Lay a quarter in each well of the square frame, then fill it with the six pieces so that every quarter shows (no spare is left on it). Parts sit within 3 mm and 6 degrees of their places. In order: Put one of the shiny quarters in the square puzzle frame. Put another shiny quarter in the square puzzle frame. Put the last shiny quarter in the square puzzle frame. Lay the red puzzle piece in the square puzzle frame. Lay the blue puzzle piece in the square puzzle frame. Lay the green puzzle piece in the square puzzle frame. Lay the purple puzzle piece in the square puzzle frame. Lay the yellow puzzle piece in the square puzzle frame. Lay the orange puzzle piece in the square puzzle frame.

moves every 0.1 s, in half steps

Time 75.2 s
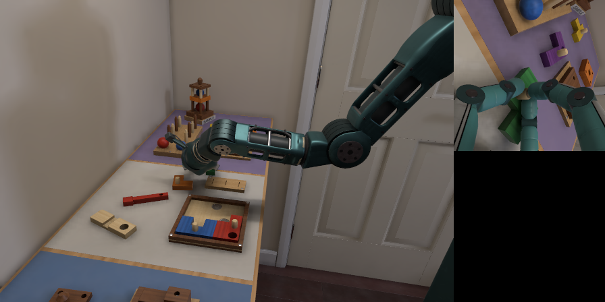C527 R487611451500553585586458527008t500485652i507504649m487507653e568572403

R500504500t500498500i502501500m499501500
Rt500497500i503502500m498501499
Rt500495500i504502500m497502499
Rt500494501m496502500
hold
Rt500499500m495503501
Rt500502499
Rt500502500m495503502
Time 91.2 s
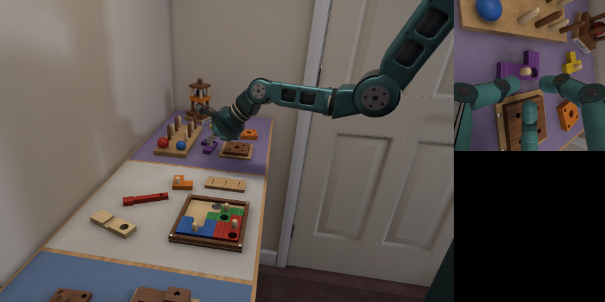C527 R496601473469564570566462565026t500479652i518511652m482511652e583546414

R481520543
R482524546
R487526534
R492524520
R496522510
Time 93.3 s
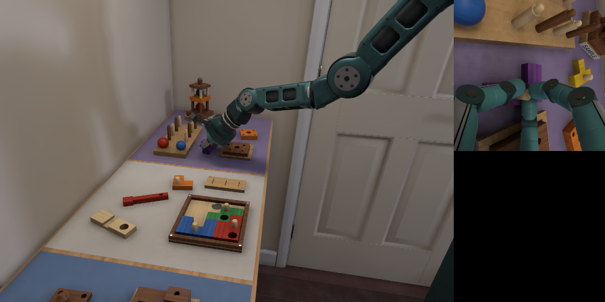C527 R491611484469564570566462564008t500486651i507504649m488507651e572539424

R500492500t500507497i496498498
R503484500t500506498i499499500m508495496
R500472500t500505498i501500501m506496497
R500462500m506496497
R500458500m506496497
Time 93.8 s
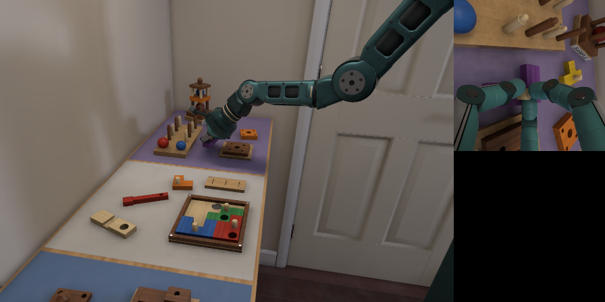C527 R491604484469565570566462564008t500486652i507504649m488507652e574541422

R500460500501502499500m506496497
R500474500
hold
hold
Rm506495497
R500498500501498501500m506495497
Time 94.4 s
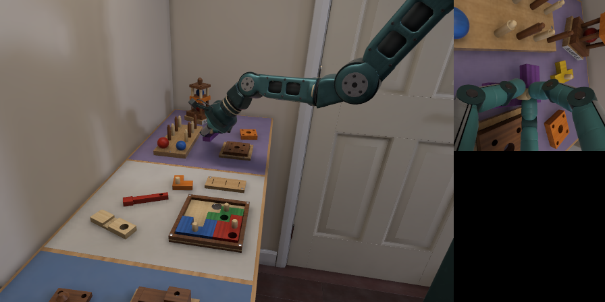C527 R491599484470564571566461564008t500486652i507504649m487507652e576542421

R503490491501494501500m506495497
R505484480500488500500m505495497
R507484463500476500500m506495496
R511488447501466501500i500499500m506494496
R514492436503460503500m506494496
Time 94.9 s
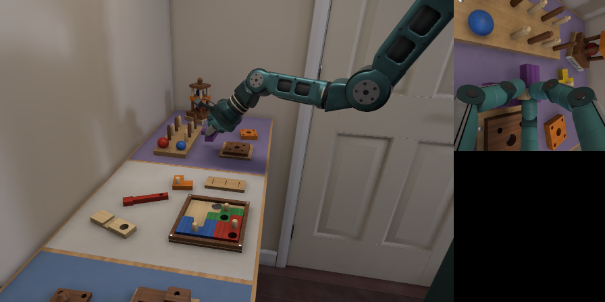C527 R493596476458563565555461574008t500486652i507504649m488507652e583545417

R515496429500456503500t500506497i498498499m507494496
R515498426500452503500t500507496m508493495
R515500426501452501500i497498499m508492495
R515500426501452501500m508492495
R513500427500452503500m508492495
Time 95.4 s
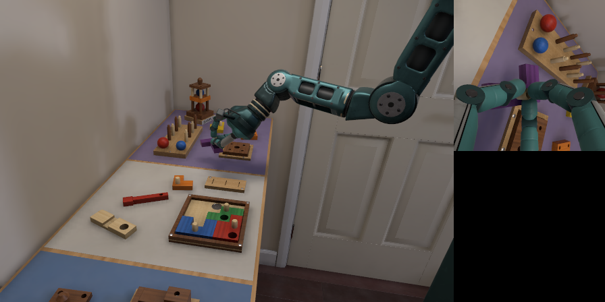C527 R497595455433562541519461590007t500486651i506504649m488507652e594549411

R513502427500452503500m508492495
R513500427500452503500m508492495
R513500425500452503500t500506498i500499500m506493496
R511500428500452503500i501500500m505493496
R511502428499452501500t500505498i502500501m505494497
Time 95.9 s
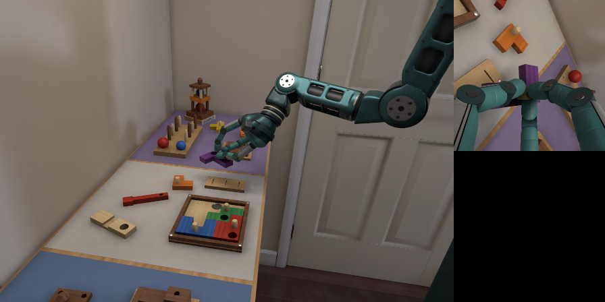C527 R500595434420559507478460589007t500486652i507504650m488507652e597550409

R512502426499452501500t500506497i501500500m505493496
R512500426499452501500i500499500m505493496
R511502428499452501500i500499499m506493496
R509504429499452501500i499499499m506493496
R509508432499454501500i499499499m506493496
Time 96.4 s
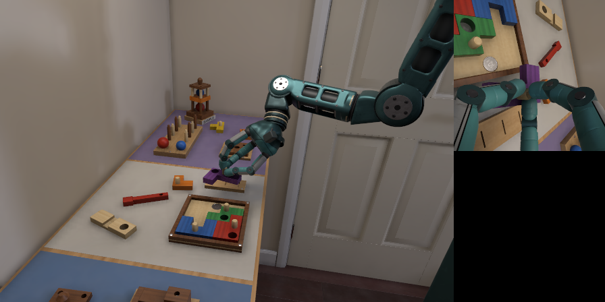C527 R504596414423558474445460573008t500486652i507504650m488507652e594549409

R508516442499462501500i499499500m506493496
R506524456499472501500i499499500m506492496
R505532477499486501500t499507497i499498500m507492496
R503532494500496500500i499498499m507492495
R501520501i499498499m507492495
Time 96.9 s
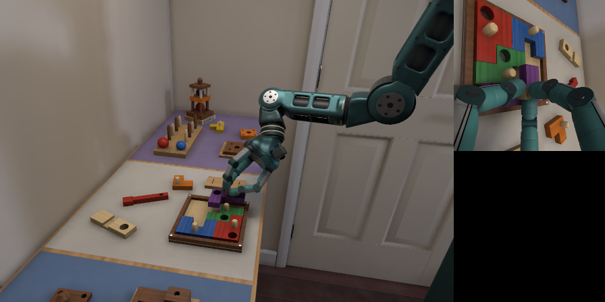C527 R506603402432556454428460557008t500486652i507504650m488507652e590548410

Ri499498499m507492495
R499500501i499498499m507492495
Rm507492495
Rm507492495
R499504501499498501500i499499499m507492495
R496510502500496503500i499499499m507492495
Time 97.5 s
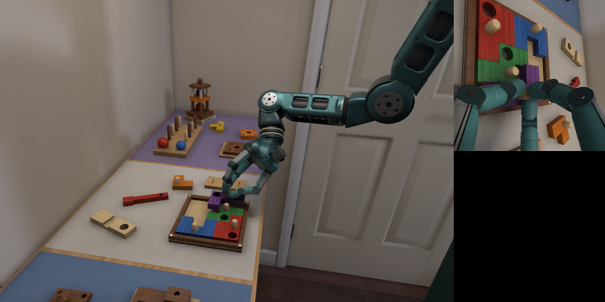C527 R506604402432556453428460557007t500486652i507504650m488507652e590548411

R497510500i499499499m507492495
R499508499i499499499m507492495
R500506497i499498499m507491495
R500506497t499508496i499498499m507491495
R500508497t499508496i499498499m507491495
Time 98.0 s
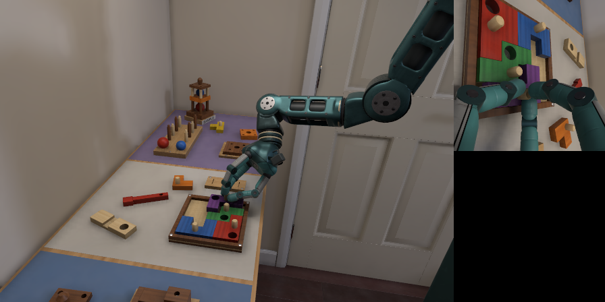C527 R505606402432556453428459556007t500486652i507504649m488507652e588548411

R501508499t499508496i499498499m507491495
R504508498t499508496i498498499m508491495
R507508498t499508496i499498499m508491494
R504508498t499508496i499498499m508491494
R501508499t499508496i499498499m508490494
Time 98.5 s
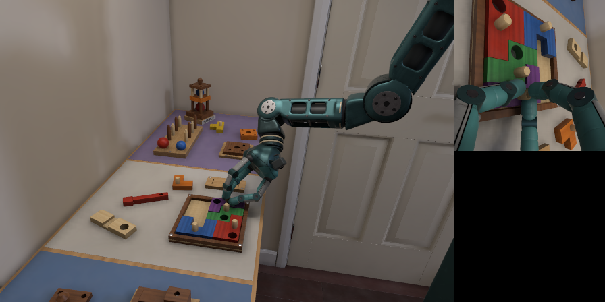C527 R506608402432556453428459556007t500486651i507504649m488507651e589548411

Rt499508496i499498499m507491495
R501502499t499507496i499498499m507491495
Ri499498499m507491495
Ri499498499m507491495
Rt499506498i499499500m505493497
Rt500502499i500499500m502498499
Rt500499500i501500500m499500500
Rt500499500i501501500m499501500
Rt500498500i502501500m499501500
R500502500t500498500i503501500m498501500
Rt500497500i503502500m497502500
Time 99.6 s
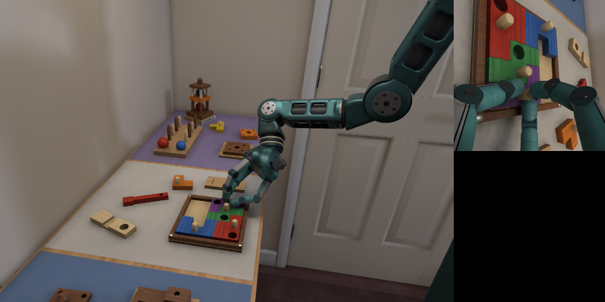C527 R506609402432556453428459556011t500484651i509505649m486508651e589548411

Rt500496500
Rm496502500
Rt500496500
R500500500m496502501
R500486500t500497501
R501470501t500497501m497502501
